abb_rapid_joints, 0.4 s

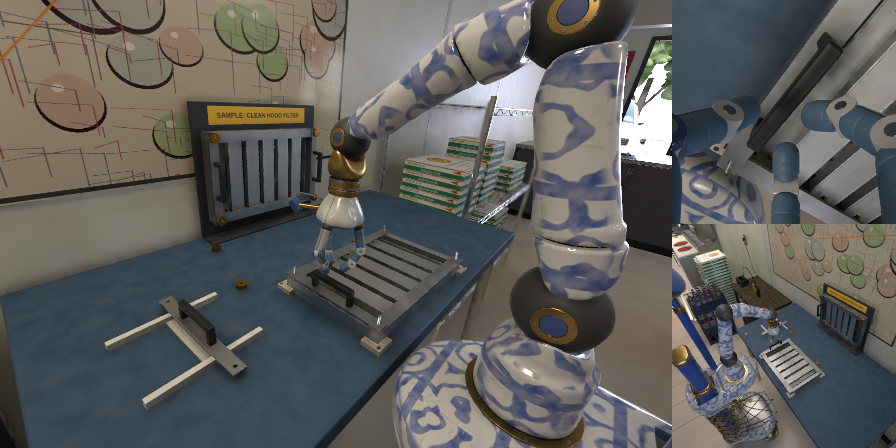R joints -1 8 1 118 7 55 83, 423 38 981, -1 9 -100, 9 -99 -10, 28, tips 0 -25 147, 17 11 145, -17 11 145. Torso joints 503. Base. Camera 73 455 1301, 59 -70 -39, -74 -66 7
MoveAbsJ [-1.2,8.0,1.1,117.9,6.5,54.6,83.4], vmax, fine, tool0;
g_MoveTo 27.9;
Set_thumb [0.0,-25.2,146.6];
Set_index [17.0,11.1,145.3];
Set_middle [-17.0,11.4,145.3];
Set_torso [502.8];
Set_base [0.0,0.0,0.0];

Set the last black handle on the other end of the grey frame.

MoveAbsJ [-3.9,13.8,7.5,109.1,2.5,59.1,57.4], vmax, fine, tool0;
g_MoveTo 33.5;
Set_thumb [0.0,-25.1,147.0];
Set_index [20.8,12.5,146.2];
Set_middle [-20.4,12.4,146.2];
Set_base [0.0,0.1,0.0];
